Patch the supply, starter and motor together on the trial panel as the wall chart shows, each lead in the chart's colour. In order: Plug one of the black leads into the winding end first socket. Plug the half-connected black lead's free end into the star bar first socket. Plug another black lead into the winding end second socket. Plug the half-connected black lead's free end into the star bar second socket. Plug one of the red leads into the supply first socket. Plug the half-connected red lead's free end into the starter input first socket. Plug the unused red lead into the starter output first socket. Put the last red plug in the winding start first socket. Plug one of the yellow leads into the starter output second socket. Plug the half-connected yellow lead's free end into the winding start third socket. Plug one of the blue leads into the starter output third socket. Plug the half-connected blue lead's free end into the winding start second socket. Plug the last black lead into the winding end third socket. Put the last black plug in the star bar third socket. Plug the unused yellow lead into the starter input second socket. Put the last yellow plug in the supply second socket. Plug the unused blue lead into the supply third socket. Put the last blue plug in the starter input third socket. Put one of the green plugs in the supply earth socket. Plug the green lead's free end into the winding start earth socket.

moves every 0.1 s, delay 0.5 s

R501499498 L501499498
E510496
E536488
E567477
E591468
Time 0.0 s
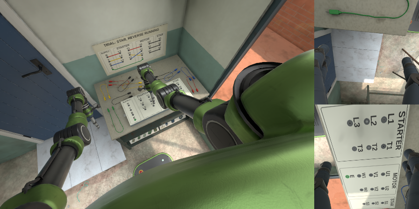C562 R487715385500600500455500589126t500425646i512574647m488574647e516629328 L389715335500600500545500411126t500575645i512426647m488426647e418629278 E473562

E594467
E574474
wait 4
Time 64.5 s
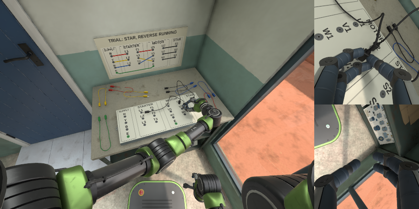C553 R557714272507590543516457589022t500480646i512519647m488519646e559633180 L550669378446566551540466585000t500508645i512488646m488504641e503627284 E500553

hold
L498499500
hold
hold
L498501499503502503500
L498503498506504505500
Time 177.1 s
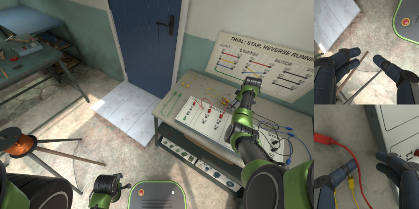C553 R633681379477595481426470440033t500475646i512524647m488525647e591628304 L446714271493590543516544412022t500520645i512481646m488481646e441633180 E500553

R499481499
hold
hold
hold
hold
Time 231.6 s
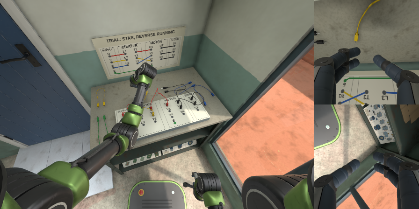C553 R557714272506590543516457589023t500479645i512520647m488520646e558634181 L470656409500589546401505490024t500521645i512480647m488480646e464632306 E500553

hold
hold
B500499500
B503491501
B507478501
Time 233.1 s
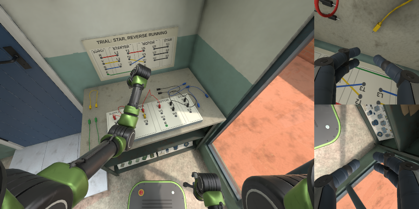C553 R555715272505590542516457589023t500479645i512520647m488520646e556634180 L466656412503581559407524471024t500521645i512480647m488480646e458634304 E500553

hold
hold
hold
hold
hold
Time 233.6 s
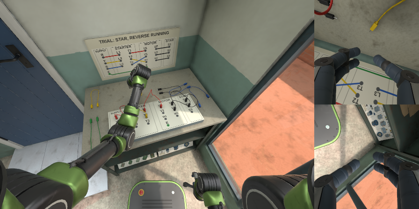C553 R557714273506590542516457589023t500479645i512520647m488520646e558634181 L467657412504581559408525471024t500521645i512480647m488480646e461634305 E500553

L499511498501499500500
L498523498
L497540499
L497548502500500500500
L498547503
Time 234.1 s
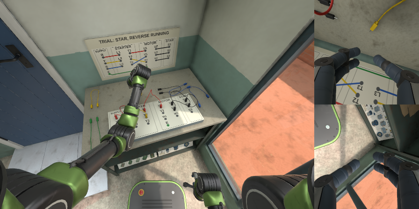C553 R557714273506590543516457589023t500479645i512520647m488520646e559634181 L467656412504581559408525471024t500521645i512480647m488480646e462634305 E500553

L499540502
L500526501500501500500
hold
hold
hold
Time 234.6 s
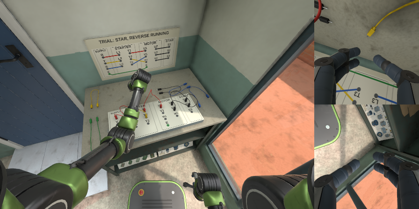C553 R557714273506590543516457589023t500479645i512520647m488520646e559634181 L467666412503581559408525470024t500521645i512480647m488480646e461636303 E500553

hold
hold
L500506504499500499500
L501513509
L502519514
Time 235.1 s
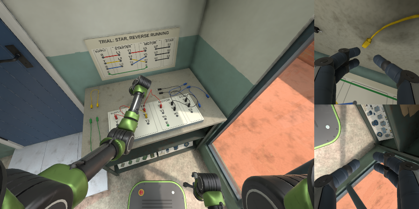C553 R557714273506590543516457589023t500479645i512520647m488520646e559634181 L466676413503581559408525471024t500521645i512480647m488480646e461637302 E500553

L502522515499501499500
L502521513
L501521510
L500517507
L500514504
L499508502
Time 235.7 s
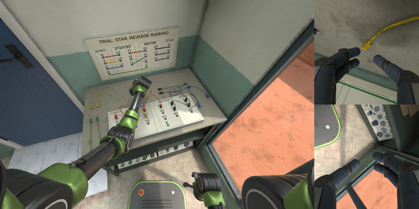C553 R557714273506590543516457589023t500479645i512520647m488520646e559634181 L467680416504581558408525471024t500521645i512480647m488480646e461635304 E500553

hold
Lt500501501
L500503499t500498501i500505500m500504500
Lt500497501m500505500
Lt500497501i500505500
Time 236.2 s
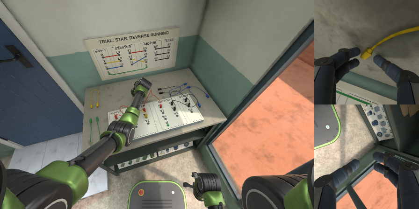C553 R557714272506590543516457589023t500479645i512520647m488520646e559634181 L467687420505582558408526472024t500521645i512480647m488480646e461631309 E500553

Lt500496501i500506500m500505500
Lt500496501i500505500m500505500
Lt500496500i500505500m500505500
Li500506500m500505500
Lt500501500i500501499m500505500
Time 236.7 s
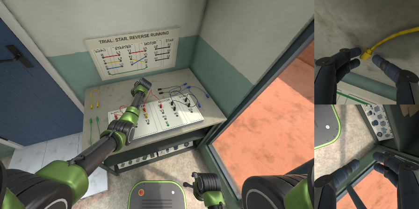C553 R557714273506590543516457589023t500479645i512520647m488520646e559634181 L467688421505581558408526472018t500518645i512483647m488482647e461630310 E500553

L500503498m500505500
Lm500506500
Lm500506500
Lt500493497i500505498m500506497
Lt500480490i500515494m500515492
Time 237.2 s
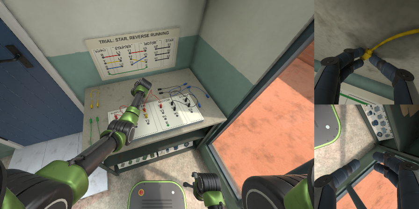C553 R557714273506590543516457589023t500479645i512520647m488520646e559634181 L467688421505581558408526472008t500513646i512488647m488488647e461630310 E500553

Lt500470482i500523488m500524486
Lt500469481i500525487m500524487
Lt500473483i500527486m500516491
Lt500477486i500530484
L500503499t500477487m500511494
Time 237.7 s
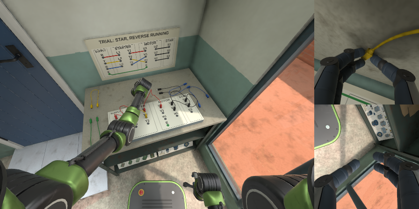C553 R557714273506590543516457589023t500479645i512520647m488520646e558634181 L467688421505581558408526472008t500515646i512489646m488491648e461630309 E500553

hold
hold
hold
hold
L500492497497504504500t500478487i500531483m500511493
